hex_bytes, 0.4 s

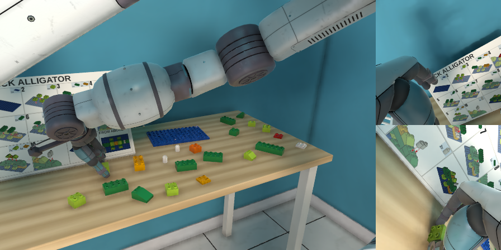R -248 436 749, 41 90 15, -34 -1 94, 18, tips 21 31 153, 23 84 155, 9 54 93. L -412 66 672, 0 100 0, 53 0 -85, 119, tips 21 14 152, 30 -130 154, 6 -130 154. Base. Camera 1199, 0 37 93, 100 -1 0

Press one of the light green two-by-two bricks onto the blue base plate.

800800800800800800FFF8018257F68007C58018007FF7F1800800800800800800000800800800800800800800800800800800800
